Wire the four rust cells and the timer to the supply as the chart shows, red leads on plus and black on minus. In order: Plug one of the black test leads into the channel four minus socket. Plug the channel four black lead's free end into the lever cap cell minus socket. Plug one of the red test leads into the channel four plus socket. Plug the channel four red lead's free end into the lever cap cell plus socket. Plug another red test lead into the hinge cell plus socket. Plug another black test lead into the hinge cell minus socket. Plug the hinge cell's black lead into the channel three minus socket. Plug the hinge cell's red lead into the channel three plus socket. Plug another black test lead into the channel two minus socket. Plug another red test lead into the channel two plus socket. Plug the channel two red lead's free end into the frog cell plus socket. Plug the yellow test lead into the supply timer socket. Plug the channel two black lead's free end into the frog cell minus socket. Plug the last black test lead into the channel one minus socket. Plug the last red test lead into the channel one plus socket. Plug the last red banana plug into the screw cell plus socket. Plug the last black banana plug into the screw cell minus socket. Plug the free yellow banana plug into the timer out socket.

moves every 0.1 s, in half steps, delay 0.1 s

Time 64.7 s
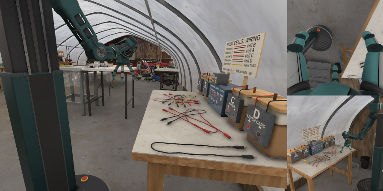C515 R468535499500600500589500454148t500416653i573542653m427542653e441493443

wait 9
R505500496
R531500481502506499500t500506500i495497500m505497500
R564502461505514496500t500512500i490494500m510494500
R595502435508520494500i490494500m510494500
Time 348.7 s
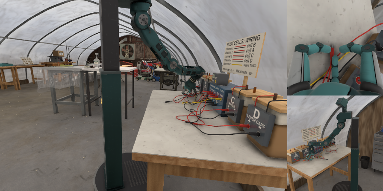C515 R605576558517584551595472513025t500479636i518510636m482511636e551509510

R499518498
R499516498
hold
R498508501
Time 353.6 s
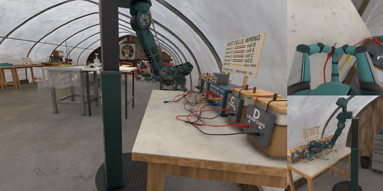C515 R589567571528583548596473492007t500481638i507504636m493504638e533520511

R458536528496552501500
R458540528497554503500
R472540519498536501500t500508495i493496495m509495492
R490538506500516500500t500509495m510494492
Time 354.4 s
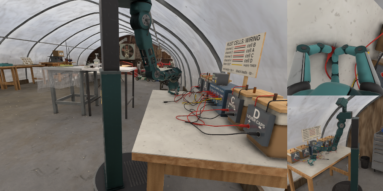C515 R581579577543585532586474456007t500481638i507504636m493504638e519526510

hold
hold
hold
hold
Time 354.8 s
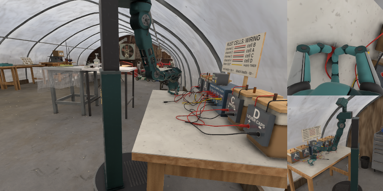C515 R581579577543585532586474456007t500481638i507504636m493504638e519526510

Rt500505498i497498498m505497496
Rt500501499i499499499m501499499
Rt500499500i501500500m499500500
Rt500498500i502501500m499501500
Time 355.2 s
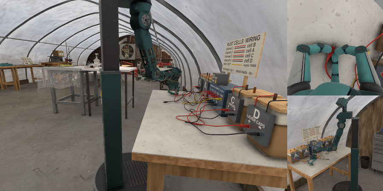C515 R581579577543585532586474456007t500481638i507504636m493504638e519526510

Rt500497500i502501500m498501500
Rt500497500i503502500m498501500
Rt500494499i508505500m491505499
Ri509505500m489506498
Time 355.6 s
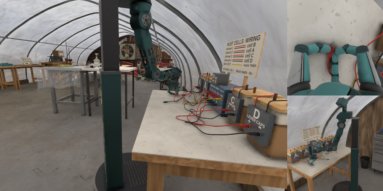C515 R581579577543585532586474456013t500478638i509505636m491505638e519526510

Rt500497500m492505499
Ri504502501
Rt500501500
hold
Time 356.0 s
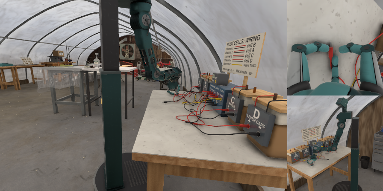C515 R581579577543585532586474456028t500474637i517510636m482510637e519526510

R500496500t500501499
R500480500
R495462494500496500500
R483452477500482500500t500501500
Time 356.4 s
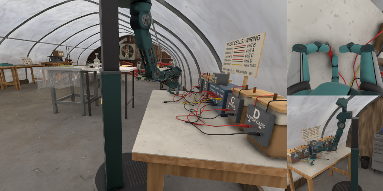C515 R581576577542585532586474456028t500475636i517510637m482511637e519526510

R472452461500470500500t500503500
R464466452500464500500t500504500
R464488452498466501500
R473510465498476501500
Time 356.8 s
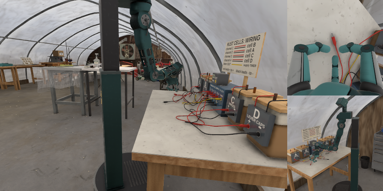C515 R574568568534584541593473476026t500478636i517510637m482511637e517527506

R485520479500488500500
R494518492
R499508498
R500502500
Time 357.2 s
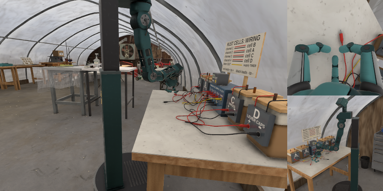C515 R571571564531585544595474484025t500479636i517510637m482511637e514528503

hold
hold
R507490502499494496500
R514480501499486490500
R521482503500474479500
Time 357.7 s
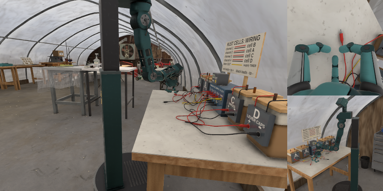C515 R571570564531584544595472486025t500479636i517510637m482511637e514528503

R524488503500462469500
R523492502499454464500
R520494502496450464500
R520496502494450468500
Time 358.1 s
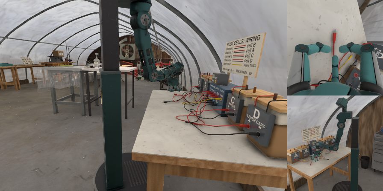C515 R576567565535577553588453511025t500479636i517510637m482511637e516528504

R521498503493448470500
R521500503492446472500
R520500502491444477500
R523502502490448485500
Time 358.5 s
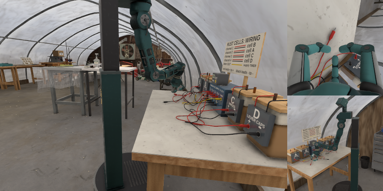C515 R581566566529572563563436544025t500479636i517510637m482511637e519527505

R521506500491452492500
R518514500492464499500
R513520500491478508500
R506514500494490508500
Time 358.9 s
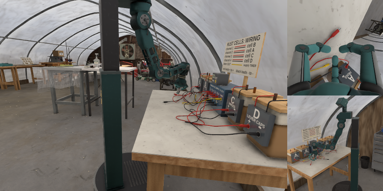C515 R585568566511575565539436567025t500479636i517510637m482511637e527523509

R501508502
R500504500498500501500
hold
hold
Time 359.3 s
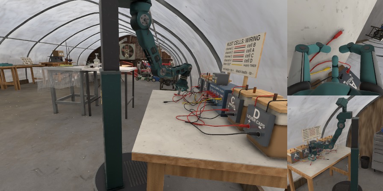C515 R585571566505577563538440570025t500479636i517510637m482511637e531521511

hold
R492510515499508508500
R483518530497516518500
R480522535492520525500
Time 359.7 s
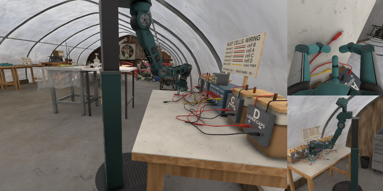C515 R584572568504578562543442569025t500479636i517510637m482511637e531521512

R482522534491520529500
R488516526491514529500
R493510514490504525500
R498510504490498522500
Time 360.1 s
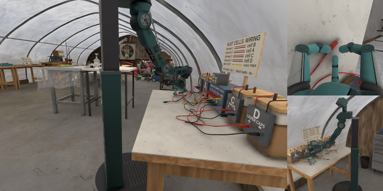C515 R580576575495582557562458566025t500479636i517510637m482511637e537516518

R500512500487494522500
R500514500488494520500
R500514500493496511500
R500514500t500503500i496498500m504498500
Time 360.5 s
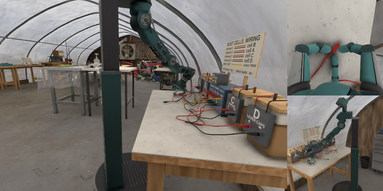C515 R580579575480585550565473571025t500479636i517510637m482511637e549504525

R499508498t500504500m504497500
Rt500504500i495497500m504498500
Rt500504500i495497500m504498500
Rt500504500i495497500m504498500
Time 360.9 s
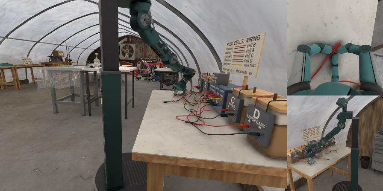C515 R580580575481585549565473572016t500483636i513508637m486508636e551501527

Rt500504500i495497499m504498500
Rt500499500i500500499m504498500
Rm504498500
Rm504498500
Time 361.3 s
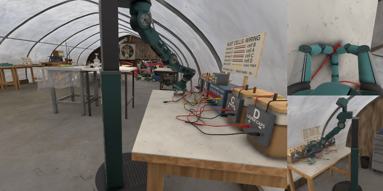C515 R580580575480585549565473572010t500485636i512507636m490506636e551501527

Rt500501500i499499500m501500499
Rt500504499i495497498m503498497
hold
R500502500t500504498
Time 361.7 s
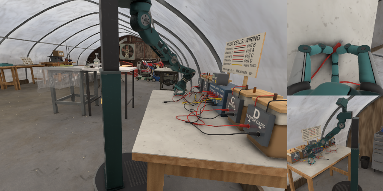C515 R580580575480585549565474572009t500485636i511506635m491505636e551501527

R500492500i497499499
R500486500503502497500m504497496
R499488498508504488500t500505497i498499499m506496496
R499488498514506480500i497499499
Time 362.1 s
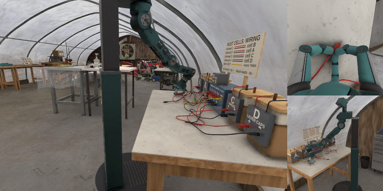C515 R580578575482584551565471571006t500486636i508505634m491505636e549504525

R496480498523510475500t500505497i496497497m507496495
R496470498528512474500t500506497i495497497m508496494
R499464498527508479500t500506497i495497497m508495494
R500466500521504487500
